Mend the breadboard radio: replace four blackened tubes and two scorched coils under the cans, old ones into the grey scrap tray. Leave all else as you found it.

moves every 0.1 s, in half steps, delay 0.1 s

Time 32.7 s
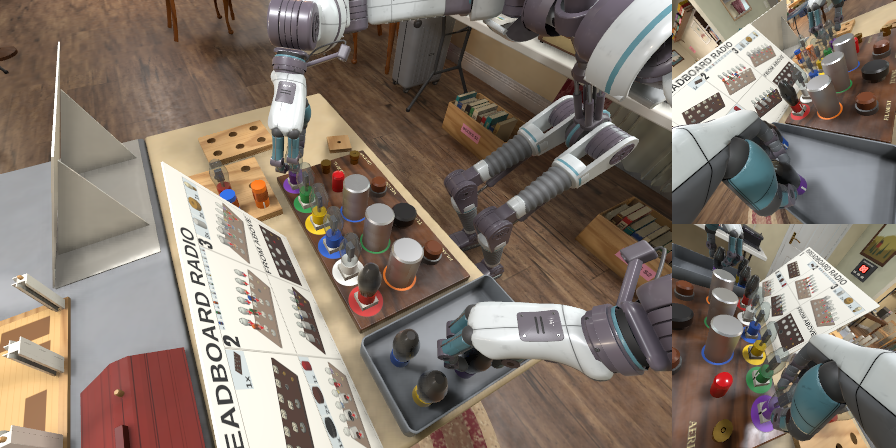C550 R480614387498600500479500402028t522533653i530582654m505581654e509586521 L554618286500600499598500480030t522468653i529417654m506418654e688582296

R500500500
Rt501523494m501491497
hold
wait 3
R500502500t501515496i500490497m501494498 L500502500t501484496i500511498m500506498
R500504500t500504499i500498499m500499499 Lt500496499i500503499m500502499
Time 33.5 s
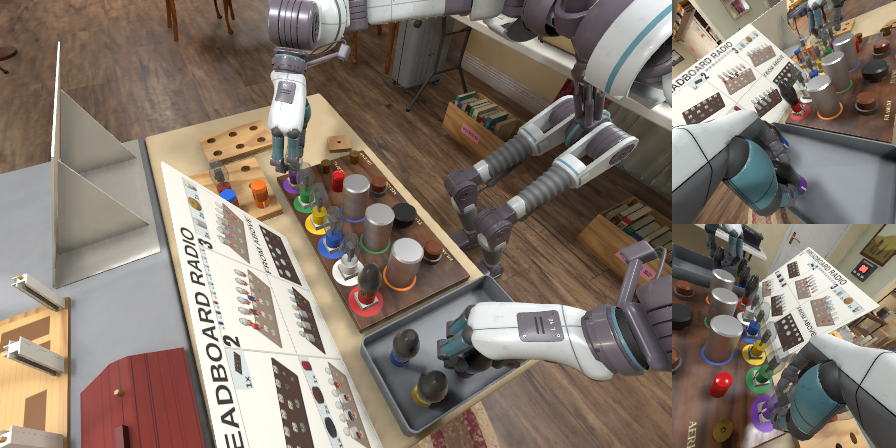C550 R480614387498600500479500402029t522532653i530582654m505581654e509586521 L554618286500600499598500480030t522468653i529417654m506418654e688582296

Rt500499500i500501500m500501500 Lt500501500i500499500m500499500
hold
Rt500499500i500501500m500501500 Lt500501500i500499500m500499500
Rm500501500 Li500499500m500499500
Rt500497500i500504500m500504500 L500502500t500503500i500496500m500496500
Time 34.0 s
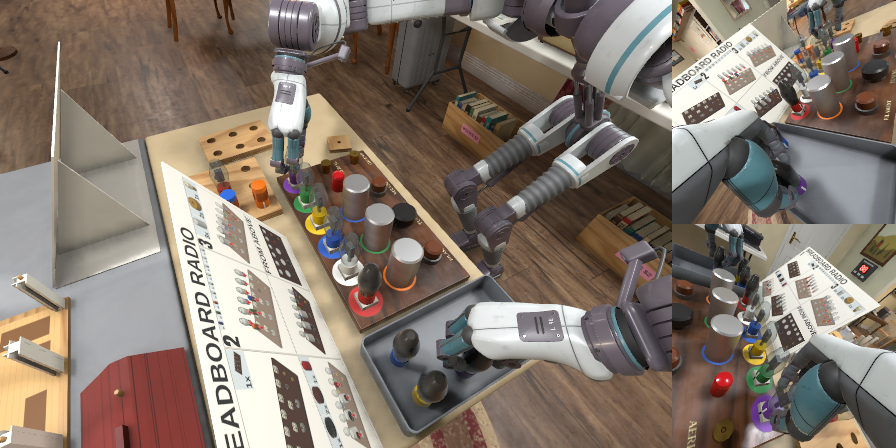C550 R480614387498600500479500402033t522530653i530584654m505583654e509586521 L554618286500600499598500480034t521470653i530415654m506417655e688582296

R500496500t500492500i500507500m500510500 Lt500507500i500492500m500491500
R500472500i500507500m501508500 Lt500506500i500494500
R498444500500502500500t500496500 L500496500t500503500i500497500m500495500
R491432498500512500500 L500474500
R480436495500526500500t500501500 L498450500
